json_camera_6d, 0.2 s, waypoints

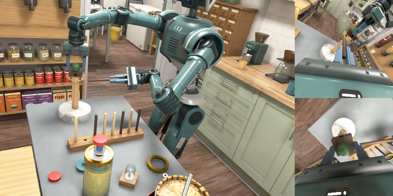R -340 -142 1142, -15 87 46, 98 7 19, 59. L -172 -90 1169, -99 7 -15, -14 -86 49, 11. Base. Camera 1518, 16 -87 -46
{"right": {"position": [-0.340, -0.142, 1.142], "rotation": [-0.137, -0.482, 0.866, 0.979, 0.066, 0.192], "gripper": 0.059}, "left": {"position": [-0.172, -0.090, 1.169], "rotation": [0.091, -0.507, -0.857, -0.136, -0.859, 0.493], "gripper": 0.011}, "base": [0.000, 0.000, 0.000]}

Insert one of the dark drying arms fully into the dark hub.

{"right": {"position": [-0.338, -0.144, 1.141], "rotation": [-0.137, -0.480, 0.866, 0.979, 0.065, 0.191], "gripper": 0.049}, "left": {"position": [-0.171, -0.113, 1.191], "rotation": [0.189, -0.522, -0.832, -0.077, -0.853, 0.517], "gripper": 0.000}, "base": [0.000, 0.000, 0.000]}
